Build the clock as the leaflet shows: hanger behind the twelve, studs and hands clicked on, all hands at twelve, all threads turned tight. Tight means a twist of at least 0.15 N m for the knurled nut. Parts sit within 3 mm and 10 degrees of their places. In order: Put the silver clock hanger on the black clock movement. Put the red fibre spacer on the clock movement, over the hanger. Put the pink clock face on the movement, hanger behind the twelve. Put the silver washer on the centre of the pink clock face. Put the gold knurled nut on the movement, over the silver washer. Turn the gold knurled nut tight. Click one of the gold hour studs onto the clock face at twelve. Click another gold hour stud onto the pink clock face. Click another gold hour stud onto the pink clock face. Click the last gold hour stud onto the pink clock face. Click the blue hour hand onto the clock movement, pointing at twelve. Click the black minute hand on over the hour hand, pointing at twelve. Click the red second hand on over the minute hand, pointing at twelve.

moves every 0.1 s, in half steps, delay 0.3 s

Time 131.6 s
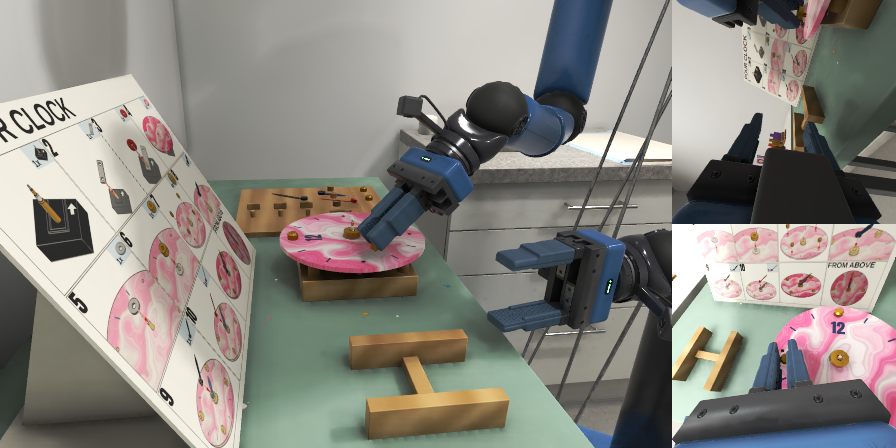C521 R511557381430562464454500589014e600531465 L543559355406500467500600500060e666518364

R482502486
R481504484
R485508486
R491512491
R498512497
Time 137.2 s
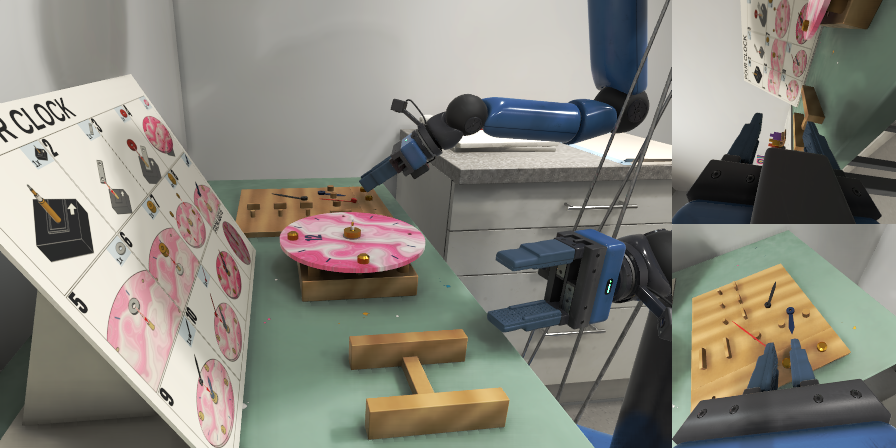C521 R515567477422561512515500599021e639528485 L543559355406500467500600500060e666518364

R500518500
R500510500
hold
hold
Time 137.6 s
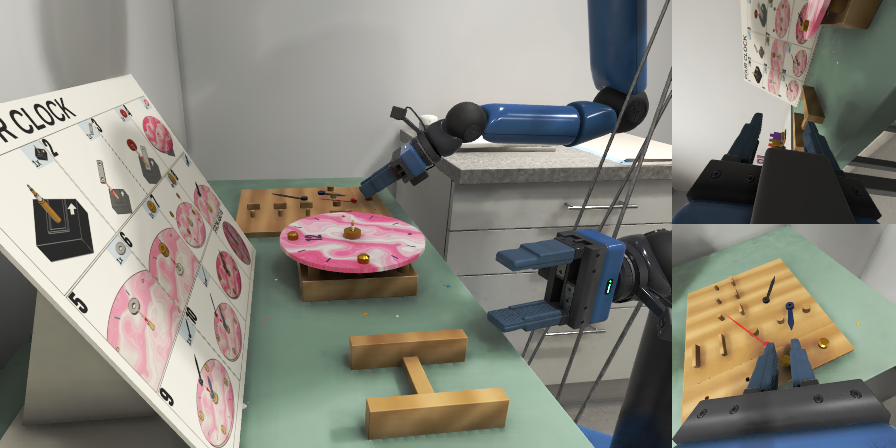C521 R515571477422561512515500599021e639528485 L543559355406500467500600500060e666518364

R500500500500500500479
hold
hold
hold
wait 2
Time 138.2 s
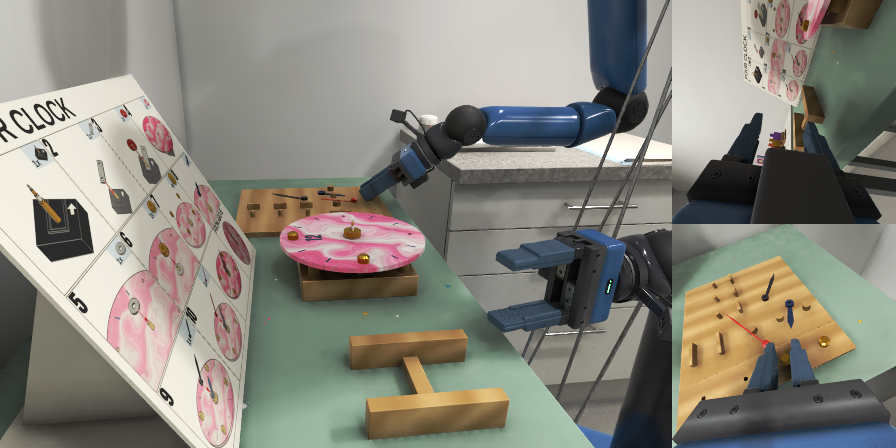C521 R515572477422561512515500599016e639528485 L543559355406500467500600500060e666518364

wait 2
R500482497
R500466493
R497454475499494498500
R491446453500488500500
R486450429500484500500
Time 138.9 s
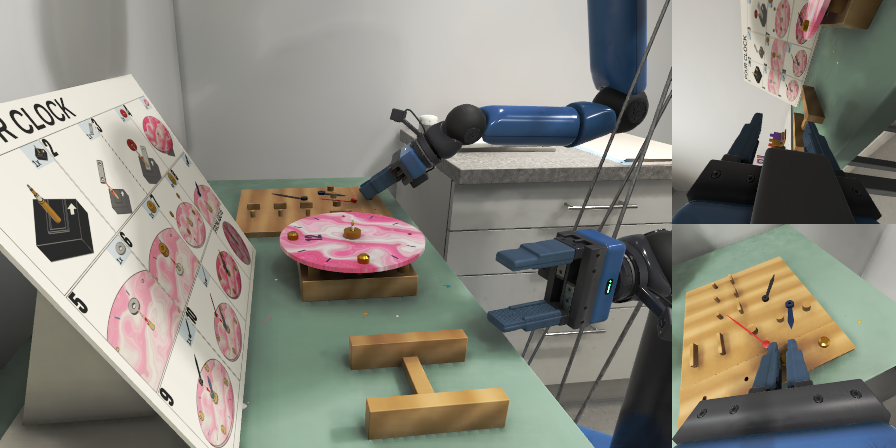C521 R515570477422561512515500599014e639528485 L543559355406500467500600500060e666518364

R484462413500480500500
R481470405498476501500
R482480402497476500500
R483486401499476498500
